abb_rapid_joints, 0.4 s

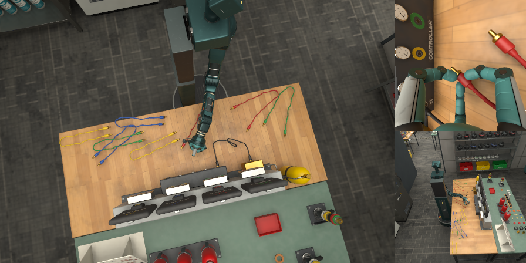R joints 112 9 92 -23 -26 -157, -152 -493 36, -31 -52 -80, 42 68 -60, 17, tips 0 -15 133, 16 9 135, -15 9 135. Torso joints 639. Base. Camera -153 -564 1482, 3 14 -99, 98 -21 0
MoveAbsJ [111.6,9.0,92.0,-23.0,-25.9,-156.6], vmax, fine, tool0;
g_MoveTo 17.2;
Set_thumb [0.0,-14.9,133.2];
Set_index [15.7,9.0,135.2];
Set_middle [-15.3,8.9,135.3];
Set_torso [639.4];
Set_base [0.0,0.0,0.0];

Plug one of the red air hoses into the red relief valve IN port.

MoveAbsJ [111.6,9.2,94.4,-21.0,-28.3,-158.8], vmax, fine, tool0;
g_MoveTo 2.6;
Set_thumb [0.0,-14.8,133.3];
Set_index [10.1,5.8,131.8];
Set_middle [-10.6,6.4,132.2];
Set_base [0.1,0.0,0.0];
